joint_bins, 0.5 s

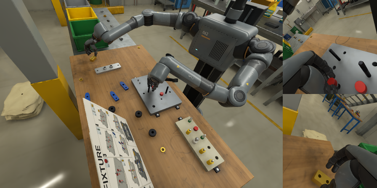R joints 50 76 -59 69 54 -63 74, 643 -615 60, 0 0 -100, 53 -85 0, 39, tips 17 19 124, 26 74 125, 6 75 124, -15 75 121. L joints 61 23 -48 89 95 -88 -59, 495 -79 63, 0 -1 -100, 60 80 0, 13, tips 16 -31 124, 25 -61 125, 6 -60 125, -13 -53 121. Torso joints 604. Base. Camera 928 263 626, -45 -46 -76, -77 63 7

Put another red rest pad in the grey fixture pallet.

128 128 128 128 128 128 128 103 128 128 128 128 128 128 128 128 128 128 128 128 126 128 127 127 127 129 126 0 128 128 128 128 128 128 128 128 128 128 128 128 128 128 128 128
